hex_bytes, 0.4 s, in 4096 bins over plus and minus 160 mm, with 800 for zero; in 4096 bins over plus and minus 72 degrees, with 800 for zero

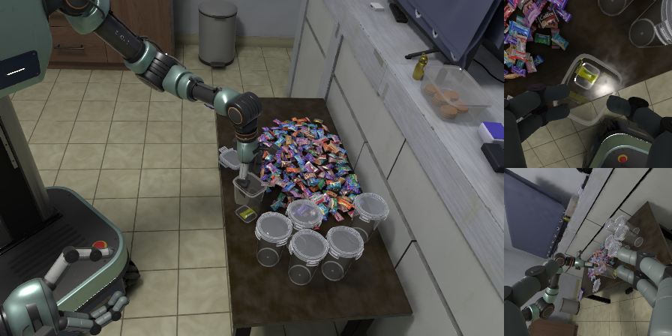R -168 578 334, 80 12 59, 21 86 -46, 66, tips 0 -42 141, 12 41 143, -12 41 143. L 72 816 813, 16 99 -5, -32 0 -95, 38, tips 0 28 130, 12 -27 131, -12 -27 130. Camera 1383, 6 69 72, 100 -9 0

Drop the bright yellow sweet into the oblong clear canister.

8008007FF8008008007958008008008008008008008008007FB7FE7E8800800800AD88008008008008008008007F980E
